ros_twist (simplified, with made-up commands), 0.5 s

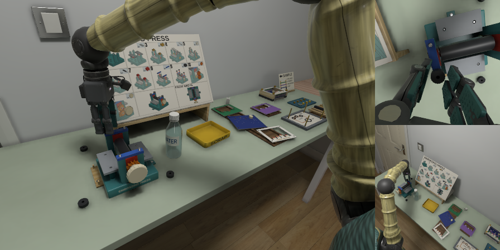R 785 -216 152, 0 0 -100, -36 93 0, 31. Base. Camera 395 201 458, 25 -83 -49, -95 -31 5

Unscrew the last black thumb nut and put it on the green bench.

twist: {linear: {x: 0.000, y: 0.000, z: -0.001}, angular: {x: 0.00, y: -0.01, z: 0.73}}
gripper: {position: 0.012}
cmd_vel: {linear: {x: 0.000, y: 0.000}, angular: {z: 0.000}}
